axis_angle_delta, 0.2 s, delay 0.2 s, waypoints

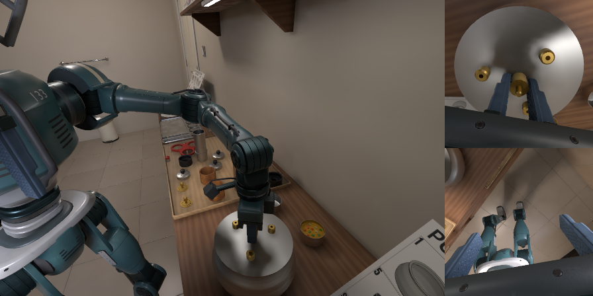R 368 -188 1244, 0 0 -100, 0 -100 0, 110. L 548 101 957, 0 0 -100, -11 99 0, 24. Base. Camera 613 -223 1364, -31 82 -48, 95 31 -8

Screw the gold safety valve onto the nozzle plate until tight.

right position: 0.1 0.0 0.0; rotation: 0.98 0.21 0.04 0.2
left position: 0.0 0.1 0.0; rotation: 0.32 0.30 -0.90 0.6; gripper: 3.3
base: 0.0 0.0 0.0
